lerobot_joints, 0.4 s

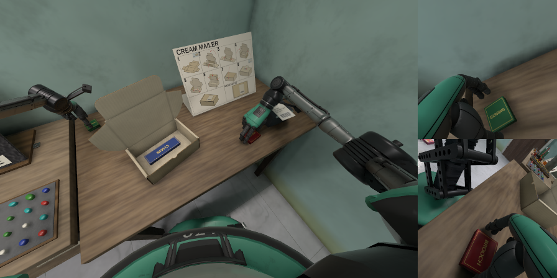R joints 51 39 -44 67 90 -99 -106, 481 -252 22, 0 0 -100, -53 85 0, 88, tips 15 -4 125, 24 99 126, 7 99 125, -10 40 66, -21 39 59. L joints 89 55 -109 62 62 -45 67, 622 492 42, -1 -1 -100, -78 -63 1, 70, tips 15 -6 125, 24 -91 126, 6 -90 125, -10 -40 66, -22 -39 60. Torso joints 261. Base. Head -7 49. Camera 123 -9 524, 57 -8 -82, -12 -99 1
{"right_j1.pos": 51.1, "right_j2.pos": 39.1, "right_j3.pos": -44.1, "right_j4.pos": 66.6, "right_j5.pos": 89.8, "right_j6.pos": -99.1, "right_j7.pos": -105.7, "right_grip.pos": 92, "right_thumb_x.pos": 14.8, "right_thumb_y.pos": -4.1, "right_thumb_z.pos": 124.8, "right_index_x.pos": 23.7, "right_index_y.pos": 99.4, "right_index_z.pos": 126.4, "right_middle_x.pos": 6.6, "right_middle_y.pos": 98.6, "right_middle_z.pos": 125.3, "right_ring_x.pos": -10.4, "right_ring_y.pos": 40.0, "right_ring_z.pos": 65.8, "right_little_x.pos": -21.5, "right_little_y.pos": 39.2, "right_little_z.pos": 59.0, "left_j1.pos": 89.2, "left_j2.pos": 55.0, "left_j3.pos": -109.2, "left_j4.pos": 62.5, "left_j5.pos": 61.8, "left_j6.pos": -44.8, "left_j7.pos": 66.8, "left_grip.pos": 73, "left_thumb_x.pos": 15.0, "left_thumb_y.pos": -5.7, "left_thumb_z.pos": 124.9, "left_index_x.pos": 23.7, "left_index_y.pos": -90.8, "left_index_z.pos": 125.9, "left_middle_x.pos": 6.1, "left_middle_y.pos": -90.1, "left_middle_z.pos": 125.4, "left_ring_x.pos": -10.2, "left_ring_y.pos": -40.0, "left_ring_z.pos": 65.9, "left_little_x.pos": -21.5, "left_little_y.pos": -38.8, "left_little_z.pos": 59.5, "t1.pos": 261.4, "forward.pos": 0.0, "left.pos": 0.0, "turn_left.pos": 0.0, "pan.pos": -6.7, "tilt.pos": 48.7}

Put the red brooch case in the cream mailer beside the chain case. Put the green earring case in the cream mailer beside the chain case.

{"right_j1.pos": 50.8, "right_j2.pos": 38.9, "right_j3.pos": -44.2, "right_j4.pos": 66.2, "right_j5.pos": 89.5, "right_j6.pos": -98.5, "right_j7.pos": -106.3, "right_grip.pos": 93, "right_thumb_x.pos": 14.8, "right_thumb_y.pos": -5.7, "right_thumb_z.pos": 124.5, "right_index_x.pos": 23.7, "right_index_y.pos": 102.4, "right_index_z.pos": 125.4, "right_middle_x.pos": 6.1, "right_middle_y.pos": 99.2, "right_middle_z.pos": 125.2, "right_ring_x.pos": -10.7, "right_ring_y.pos": 40.1, "right_ring_z.pos": 66.2, "right_little_x.pos": -21.4, "right_little_y.pos": 39.4, "right_little_z.pos": 60.0, "left_j1.pos": 85.6, "left_j2.pos": 52.9, "left_j3.pos": -109.1, "left_j4.pos": 59.3, "left_j5.pos": 60.2, "left_j6.pos": -41.7, "left_j7.pos": 68.8, "left_grip.pos": 79, "left_thumb_x.pos": 15.0, "left_thumb_y.pos": -1.5, "left_thumb_z.pos": 124.0, "left_index_x.pos": 23.7, "left_index_y.pos": -92.0, "left_index_z.pos": 125.8, "left_middle_x.pos": 6.5, "left_middle_y.pos": -92.4, "left_middle_z.pos": 125.3, "left_ring_x.pos": -10.3, "left_ring_y.pos": -40.1, "left_ring_z.pos": 66.6, "left_little_x.pos": -21.2, "left_little_y.pos": -38.8, "left_little_z.pos": 60.3, "t1.pos": 261.6, "forward.pos": 0.0, "left.pos": 0.0, "turn_left.pos": 0.0, "pan.pos": -6.8, "tilt.pos": 48.6}
